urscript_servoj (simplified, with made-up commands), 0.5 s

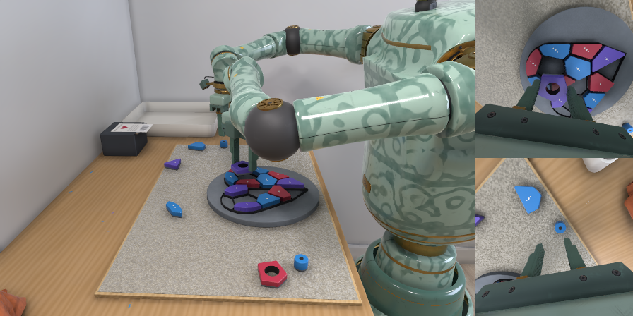R joints 100 52 -97 100 -122 99 41, 518 -278 79, 0 0 -100, -40 -92 0, 39. L joints 89 7 -84 93 118 -118 -11, 453 -30 84, -1 0 -100, -71 71 1, 51. Torso joints 255. Base. Camera 427 756 454, 5 -91 -41, -100 -5 -1
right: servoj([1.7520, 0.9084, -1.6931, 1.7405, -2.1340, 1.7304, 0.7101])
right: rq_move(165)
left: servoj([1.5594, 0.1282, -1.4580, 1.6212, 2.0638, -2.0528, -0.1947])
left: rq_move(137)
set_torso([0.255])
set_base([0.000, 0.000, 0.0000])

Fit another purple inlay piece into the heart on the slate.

right: servoj([1.7051, 0.9292, -1.6936, 1.6700, -2.1353, 1.6823, 0.7077])
left: servoj([1.5240, 0.0748, -1.4511, 1.6011, 2.0248, -2.0632, -0.3192])
left: rq_move(160)
